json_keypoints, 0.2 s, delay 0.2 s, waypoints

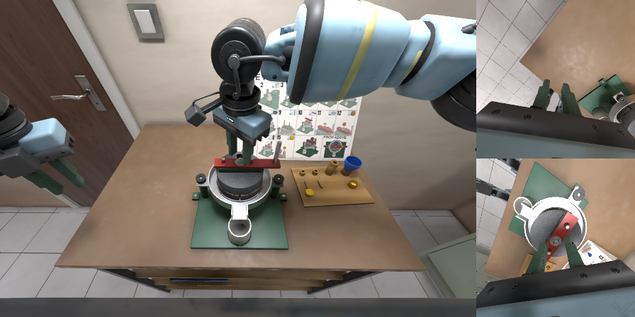R 458 -3 197, 0 0 -100, 71 70 0, 34. L 373 335 202, 0 0 -100, 52 -86 0, 24. Base. Head 0 47. Camera 182 0 478, 68 0 -73, 0 -100 0
{"right": {"points": [458.0, -3.3, 316.8, 438.5, -22.6, 196.9, 477.3, 15.6, 196.8]}, "left": {"points": [372.6, 334.0, 321.7, 384.0, 315.6, 201.6, 361.1, 353.5, 201.8]}, "base": [0.0, 0.0, 0.000], "head": [0.000, 0.819]}

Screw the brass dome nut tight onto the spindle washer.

{"right": {"points": [459.9, -29.4, 385.9, 440.5, -48.4, 265.9, 479.3, -10.2, 265.9]}, "left": {"points": [372.2, 334.0, 321.8, 383.7, 315.7, 201.7, 360.9, 353.5, 201.9]}, "base": [-0.1, -0.2, 0.000], "head": [-0.001, 0.816]}
